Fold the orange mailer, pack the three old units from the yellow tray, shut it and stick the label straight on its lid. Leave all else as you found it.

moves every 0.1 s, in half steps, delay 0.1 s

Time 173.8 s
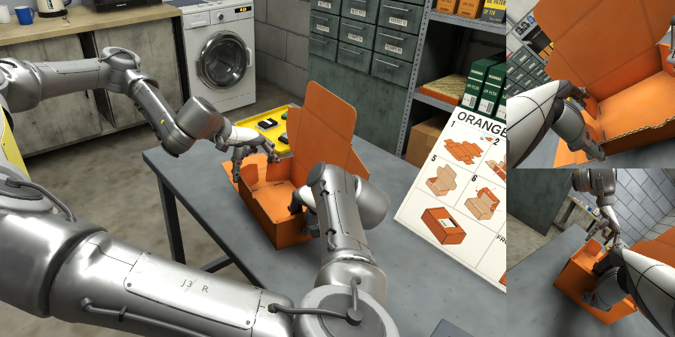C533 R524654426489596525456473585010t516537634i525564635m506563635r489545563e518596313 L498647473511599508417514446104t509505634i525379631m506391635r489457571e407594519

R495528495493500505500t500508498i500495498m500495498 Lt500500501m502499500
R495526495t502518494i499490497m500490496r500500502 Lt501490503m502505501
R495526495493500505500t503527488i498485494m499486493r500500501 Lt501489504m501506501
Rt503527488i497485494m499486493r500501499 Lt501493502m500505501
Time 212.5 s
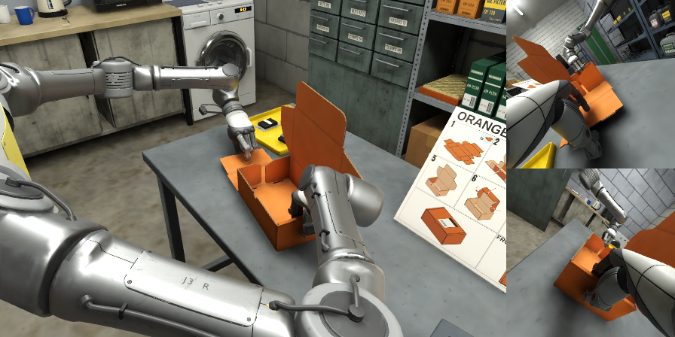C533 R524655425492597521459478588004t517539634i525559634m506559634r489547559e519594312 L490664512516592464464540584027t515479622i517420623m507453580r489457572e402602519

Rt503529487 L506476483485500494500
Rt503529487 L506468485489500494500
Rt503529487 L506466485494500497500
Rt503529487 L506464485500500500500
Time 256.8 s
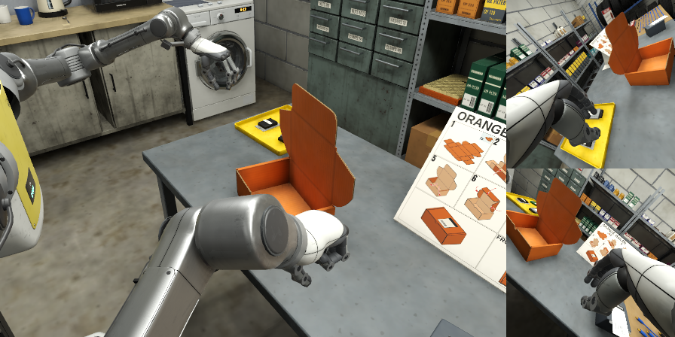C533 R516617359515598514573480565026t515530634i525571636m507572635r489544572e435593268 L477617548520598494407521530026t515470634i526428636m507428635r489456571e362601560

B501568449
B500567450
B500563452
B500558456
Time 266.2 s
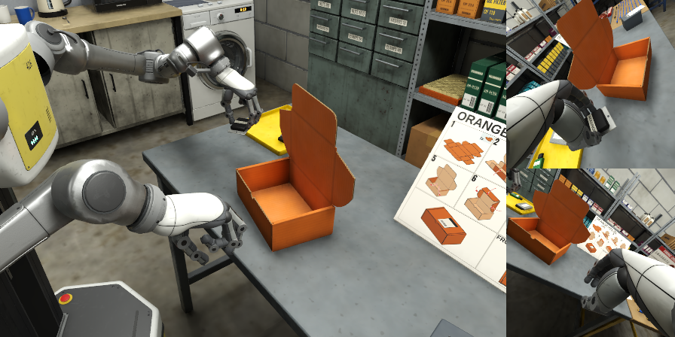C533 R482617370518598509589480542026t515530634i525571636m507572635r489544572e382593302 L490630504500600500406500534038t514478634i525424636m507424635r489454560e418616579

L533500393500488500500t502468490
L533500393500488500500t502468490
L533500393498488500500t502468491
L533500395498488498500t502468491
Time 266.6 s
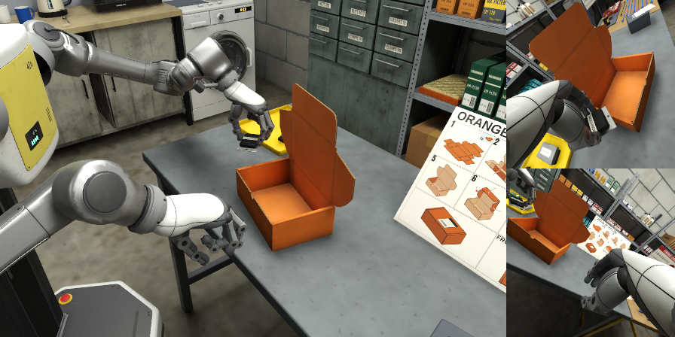C533 R482617370518598509589480542026t515530634i525571636m507572635r489544572e382593302 L496631484499600500403499526038t514478634i525424636m507424635r489454560e431618564

L533500395500488498500t502468491
L535502396500490498500t502468491i499516496
L538506398498490498500t502468491
L543514405498492500500t502468491
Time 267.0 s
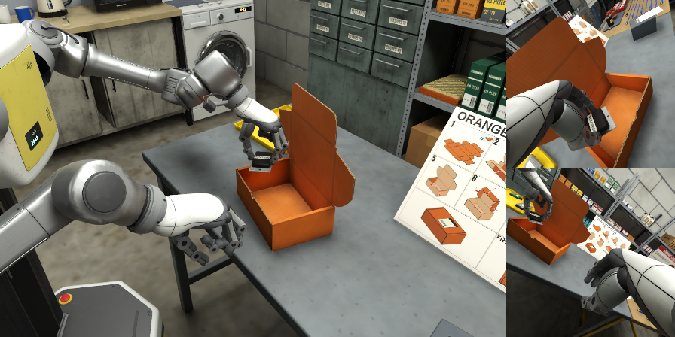C533 R482617370518598509589480542026t515530634i525571636m507572635r489544572e382593302 L504632461500600500402499518038t514478634i526424636m507424635r489454560e442617542

L547524410t502468491
L545536423t502468491
L536548442t502468491
L522558469t502468491e496512467
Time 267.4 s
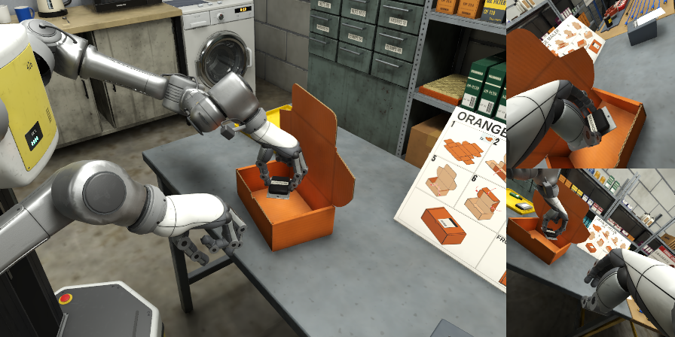C533 R482617370518598509589480542026t515530634i525571636m507572635r489544572e382593302 L514638442499600500401499515038t514478634i526424636m507424635r489454560e448615522

L510568489t502468491e489524488
L502572502t502468490e484532498
L499566506t503468490e484532500
L499552504t503468491e486524498
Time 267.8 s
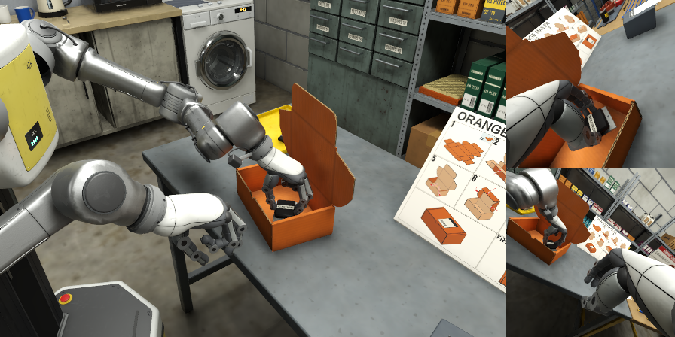C533 R482617370518598509589480542026t515530634i525571636m507572635r489544572e382593302 L516654439499600500401499515038t514478634i527424636m507424635r489454560e445620518

L497540504t503468491e490518497
L498528502t503468491
L497518504t503468490
L498508502500500498500t503468490
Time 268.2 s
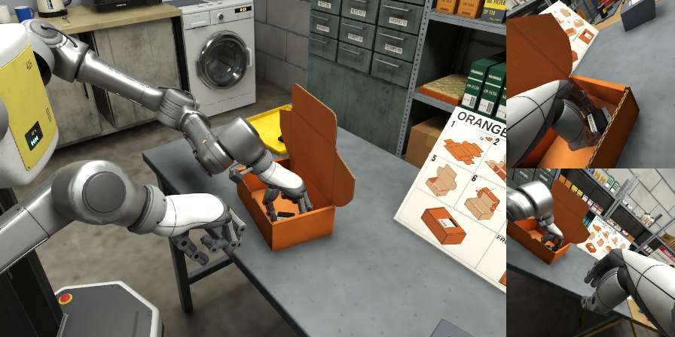C533 R482617370518598509589480542026t515530634i525571636m507572635r489544572e382593302 L516661439499600500401499515038t514478634i527424636m507424635r489454560e443623518

L498502502t503468491
Lt503468491
Lt503468491
Lt503468491
Lt501483497i499508499m499508498
L498498502t500499500i500500501m500501500
Lt500501500i500499500m500499500
L498496502
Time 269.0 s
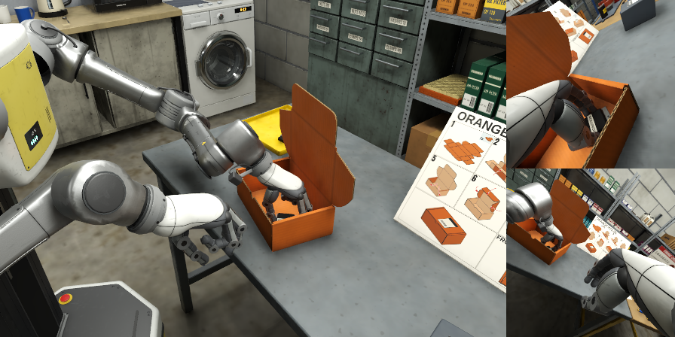C533 R482617370518598509589480542026t515530634i525571636m507572635r489544572e382593302 L516661439500600500401500515041t514480634i527423636m507423636r489454560e443624518

Li500499499m500499499
L498494502t500500499m500499500
L498486502t499504500i500495500m500495500r500500501
L498472502t499504500i499494500m500495500r500502505
L498452502t500502500i499496500r500501506
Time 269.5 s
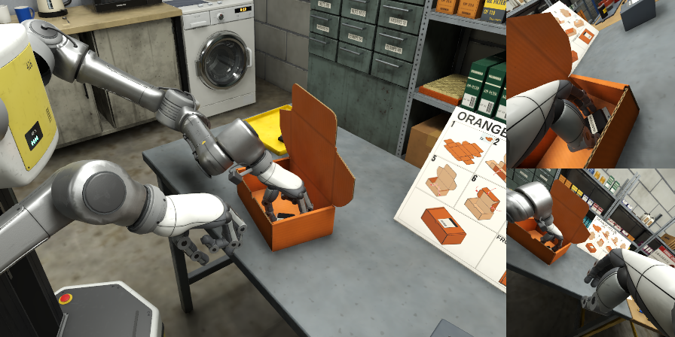C533 R482617370518598509589480542026t515530634i525571636m507572635r489544572e382593302 L516660439500600500401500515048t513483634i527419636m507419636r489454561e443623518

L498432502t500499500r500501506
L495418505r500501506
L488416514e519462511
L478424531t500499500r500501503e514470528
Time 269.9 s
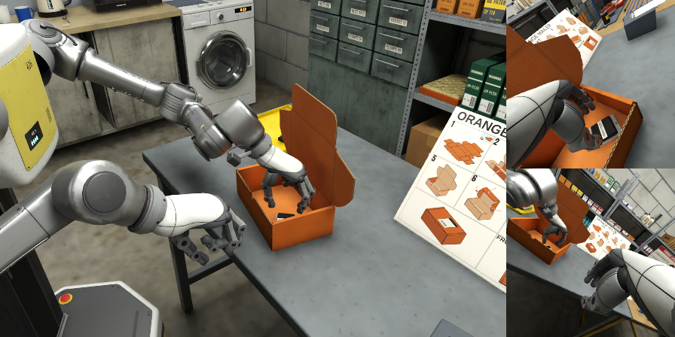C533 R482617370518598509589480542026t515530634i525571636m507572635r489544572e382593302 L516647439500600500401500515050t513483634i526416636m507416635r489456568e446618518

L465432552e504484547
L454448572e493498564
L452464588e484504574
L456480597e477510582
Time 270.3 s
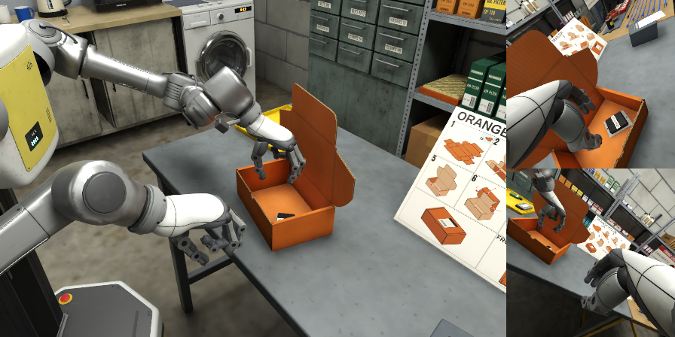C533 R482617370518598509589480542026t515530634i525571636m507572635r489544572e382593302 L508633452501600500401501515050t513482634i526416636m507416635r489457571e445616533

L460490601
L461496606
L463498608
L463500606
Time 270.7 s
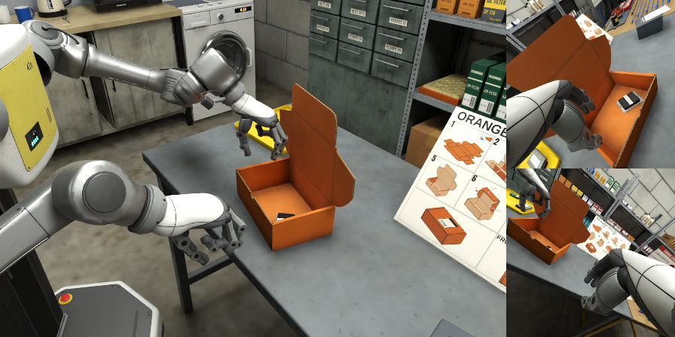C533 R482617370518598509589480542026t515530634i525571636m507572635r489544572e382593302 L501630470501600500401501515050t513482634i526416636m507416635r489457571e440618547

L463500606
L463500606
L463500608e436494586
L465498606500498502500
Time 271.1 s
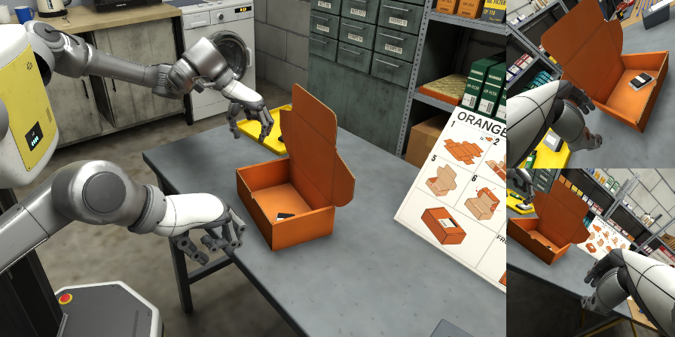C533 R482617370518598509589480542026t515530634i525571636m507572635r489544572e382593302 L493630495501600500401501515050t513482634i526416636m507416635r489457571e424620570

L472498603500494502500
L488498601502488502500
L509496598502478500500
L523496594500470500500
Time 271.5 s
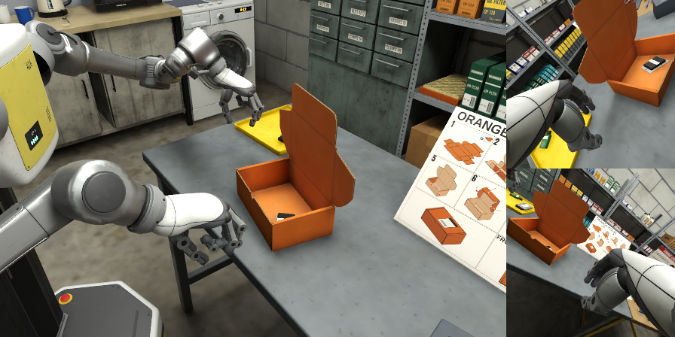C533 R482617370518598509589480542026t515530634i525571636m507572635r489544572e382593302 L489630515500600500401500511050t513482634i526416636m507416635r489457571e414618581

L532496593500466500500
L536496594502464500500
L538494592502464500500
L538494592502462498500
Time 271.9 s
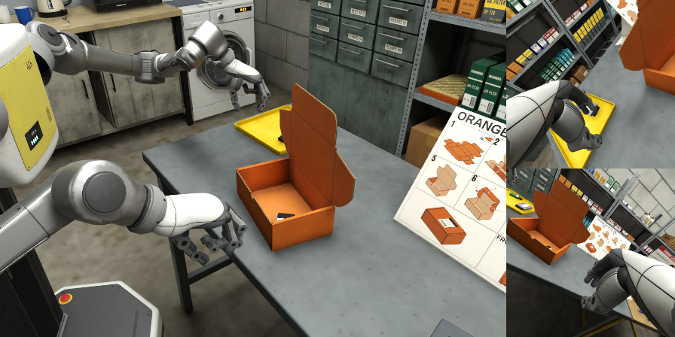C533 R482617370518598509589480542026t515530634i525571636m507572635r489544572e382593302 L495630535500600500401500487050t513482634i526416636m507416635r489457571e410616586

L538494592500462498500
L538494592500462498500
L538494592502464498500e512480502
L538496592502464500500
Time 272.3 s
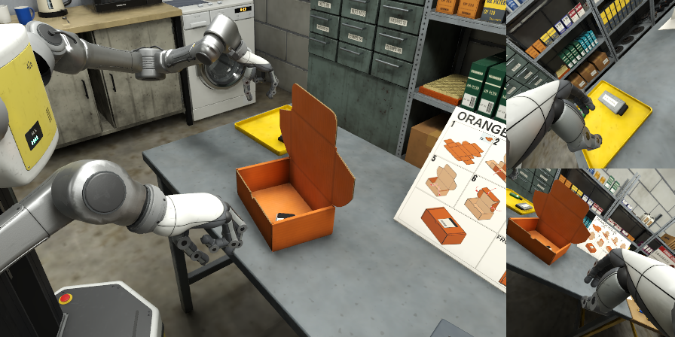C533 R482617370518598509589480542026t515530634i525571636m507572635r489544572e382593302 L504629554500600499408499460050t513482634i526416636m507416635r489457571e410613587

L538494592502462498500
L538496590502462498500
L537494586502464498500
L532496575502470498500
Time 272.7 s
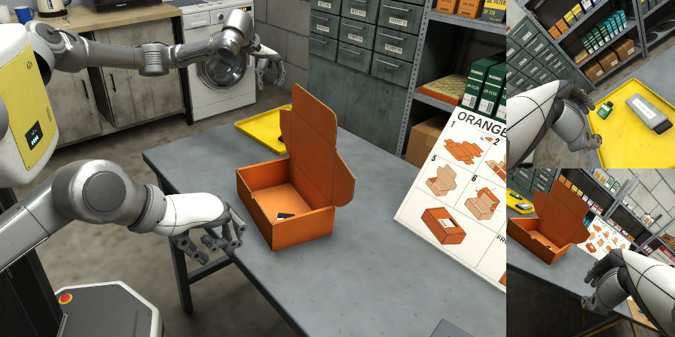C533 R482617370518598509589480542026t515530634i525571636m507572635r489544572e382593302 L513628576499600499424499435050t513482634i526416636m507416635r489457571e415608586

L523496556502478498500
L514498532502486498500
hold
L500498502
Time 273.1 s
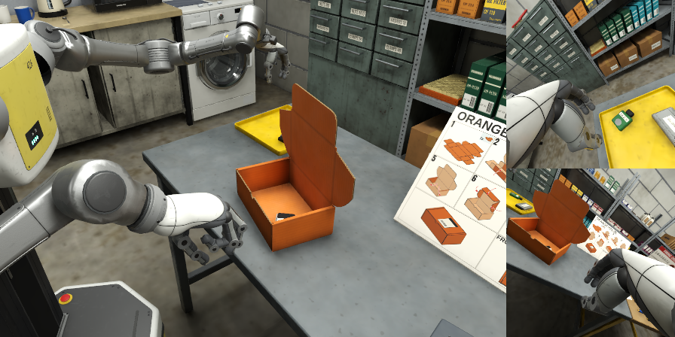C533 R482617370518598509589480542026t515530634i525571636m507572635r489544572e382593302 L518627587500600500434499425050t513482634i526416636m507416635r489457571e418606584

hold
hold
L506512499500498500500t499503500i500497500m499497500
L519530497500494500500t499504500i500496500m499496500
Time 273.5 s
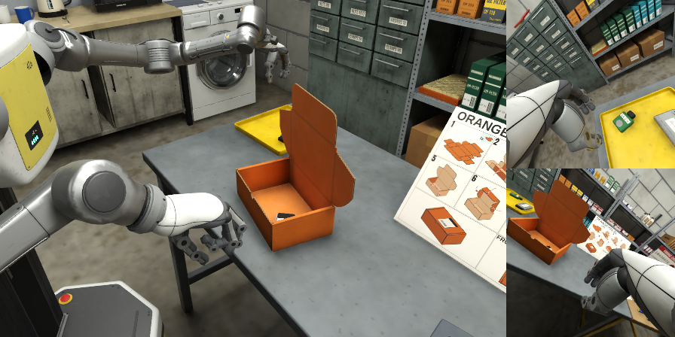C533 R482617370518598509589480542026t515530634i525571636m507572635r489544572e382593302 L518628587500600500435500424050t513482634i526416636m507416635r489457571e419607583

L535552493500488500500
L546568490500486500500
L546576490500486498500e539516453
L539578493500488498500
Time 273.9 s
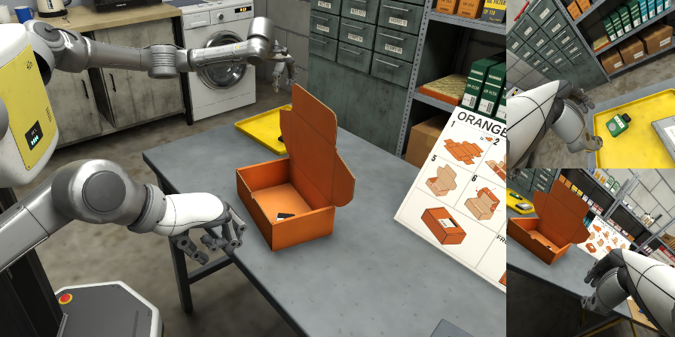C533 R482617370518598509589480542026t515530634i525571636m507572635r489544572e382593302 L525638586499600500440499420057t513486634i526413636m506412635r489457571e424609577

L525572495500492498500
L510566497
L502556500502498498500
L500542502
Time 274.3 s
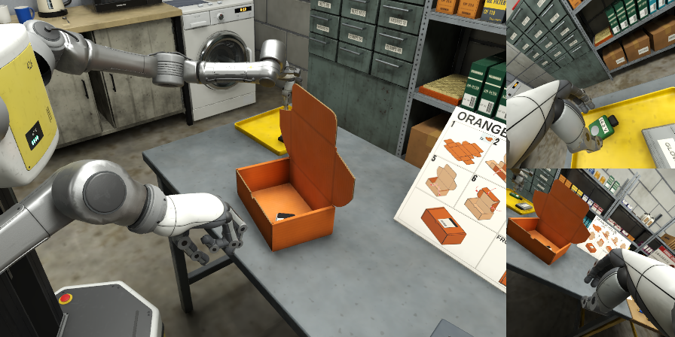C533 R482617370518598509589480542026t515530634i525571636m507572635r489544572e382593302 L532655584499600500446500416057t513486634i526413636m506412635r489457571e428615569

L498528500
L496518499
L496508499
hold
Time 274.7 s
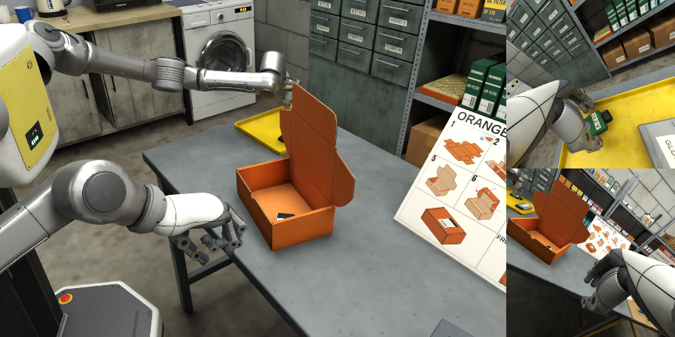C533 R482617370518598509589480542026t515530634i525571636m507572635r489544572e382593302 L532661584500600500446500416057t513486634i526413636m506412635r489457571e428617568

L498498502
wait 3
Lt501496500i500504500m500504500
Lt501494500i500505500m500505500
Li500505500m500505500
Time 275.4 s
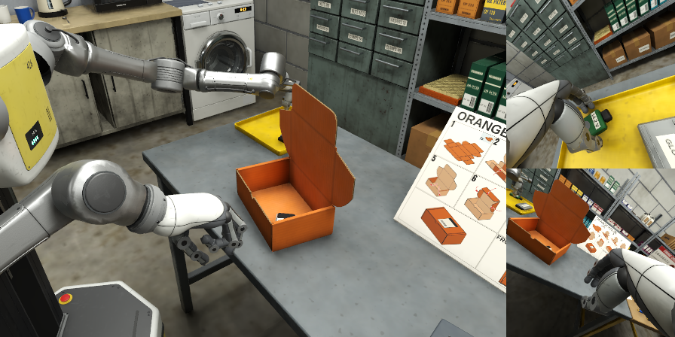C533 R482617370518598509589480542026t515530634i525571636m507572635r489544572e382593302 L532661584500600501446500416056t513485634i526413636m506413635r489457571e428617568

Lt501496500i500505500m500505500
Lt501496500i500506500m500505500
Li500506500m500505500
Lt500501500i500501500m500505500
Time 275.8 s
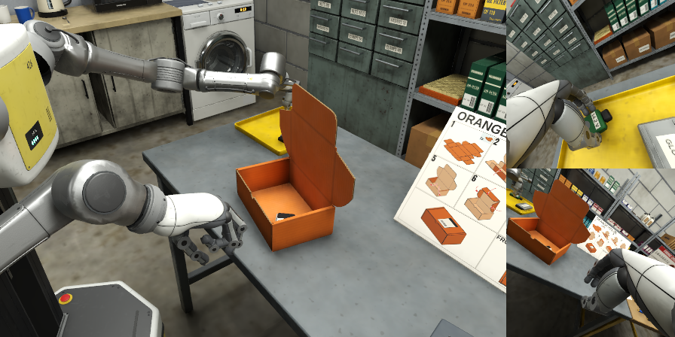C533 R482617370518598509589480542026t515530634i525571636m507572635r489544572e382593302 L532661584500600501446501416043t514479634i526420636m506420635r489457571e428617568

Lt500494499i499503499m500502499
Lt502481496i499508498m500507497r500499497
Lt503470492i499514497m500511496r500500497
Lt503469491i499516496m500513495r500500497
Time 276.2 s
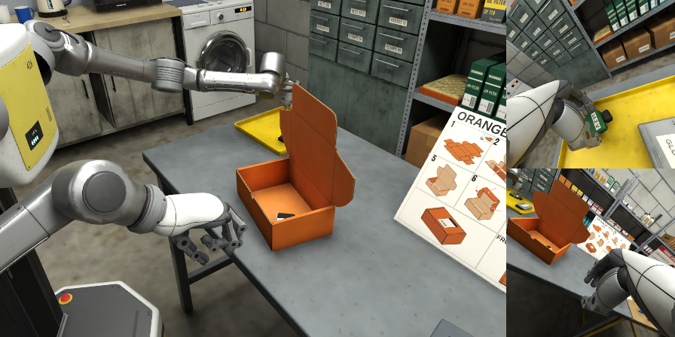C533 R482617370518598509589480542026t515530634i525571636m507572635r489544572e382593302 L532661584500600501446500416039t514478634i526423635m507422635r489456569e428617568

Lt503469491i498517496m500515495r500500497
Lt503469491r500500497
Lt503469491r500499497
Lt503469491r500499497
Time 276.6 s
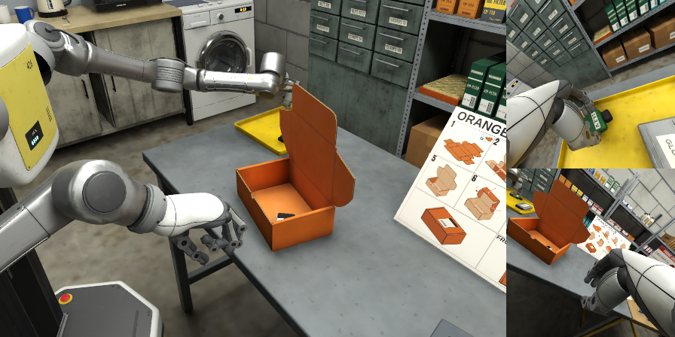C533 R482617370518598509589480542026t515530634i525571636m507572635r489544572e382593302 L532661584500600501446501416038t514477634i526423635m507423635r489456566e428617568

L498492500t503469491r500499497
L500480498t503469491r500499497
L499458494500504500500t503469491
L496434483500508500500t503468491r500499498
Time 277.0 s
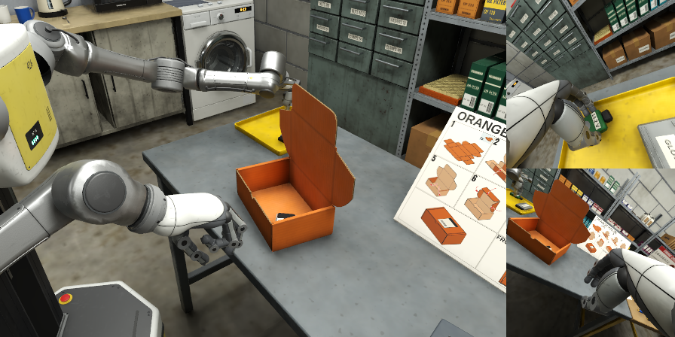C533 R482617370518598509589480542026t515530634i525571636m507572635r489544572e382593302 L532659584500600501446501416038t514477634i526423635m507423635r489455562e428616569

L494414471498514500500t503468491r500499499e502470518
L489404460498520500500t503469491e501466522
L481410451500522500500t503469491e497472522
L470428439500524502500t503469491
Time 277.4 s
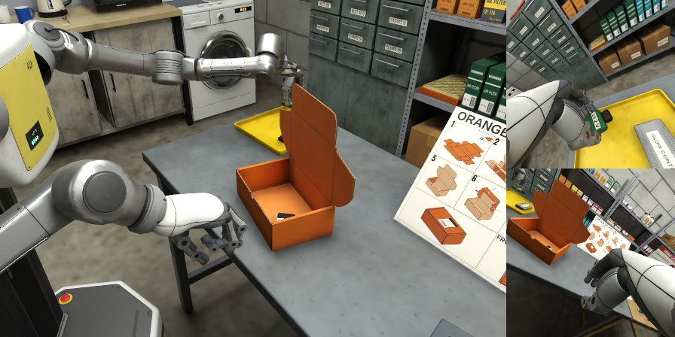C533 R482617370518598509589480542026t515530634i525571636m507572635r489544572e382593302 L530641577501600500436501423038t514477634i526423635m507423635r489454560e427610574

L455454427498526502500t503469491
L443476417498528502500t503469491
L435490412500528502500t503469491
L432494410500528502500t503469491
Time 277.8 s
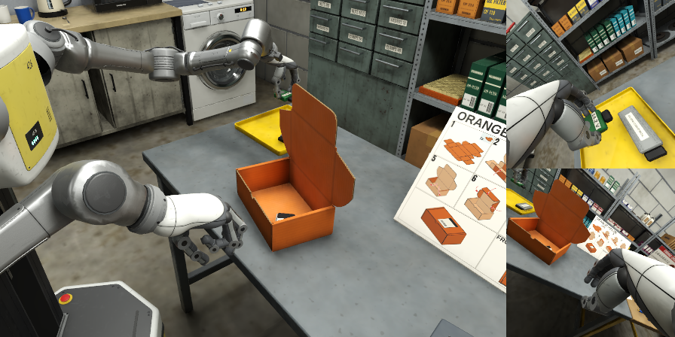C533 R482617370518598509589480542026t515530634i525571636m507572635r489544572e382593302 L522633563501600500424501434038t514477634i526423635m507423635r489454560e423611577

L432496408498528502500t503469491e479520507
L432496408498528502500t503469491
L432494410498528502500t503469491
L430496408498528502500t503469491
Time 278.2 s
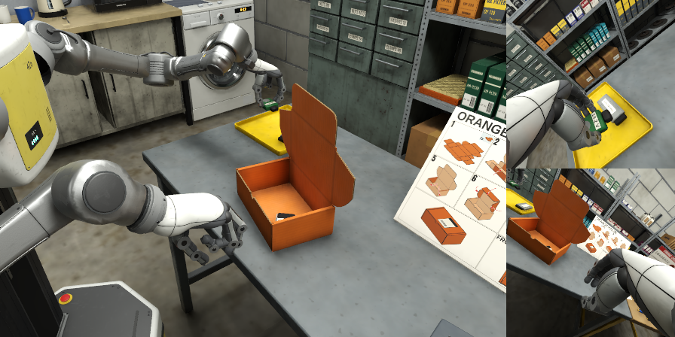C533 R482617370518598509589480542026t515530634i525571636m507572635r489544572e382593302 L508631544501600501413501451038t514477634i526423635m507423635r489454560e418616579

L432496408500528502500t503469491
L432496408499528504500t503469491e505508491
L442496405497530504500t503469491e514484498
L461496404498530502500t503469491e526482487
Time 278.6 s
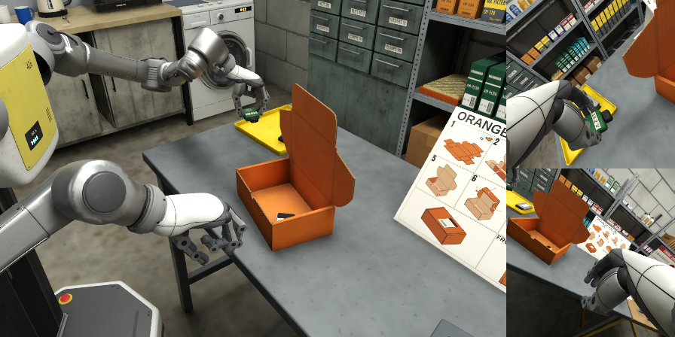C533 R482617370518598509589480542026t515530634i525571636m507572635r489544572e382593302 L494631524501600501405501470038t514477634i526423635m507423635r489454560e417620577

L484498399498530502500t503469491e539494465
L508502394498530502500t503469491e550500446
L525504394500528502500t503468491
L531502393500530500500t503468491i498516496
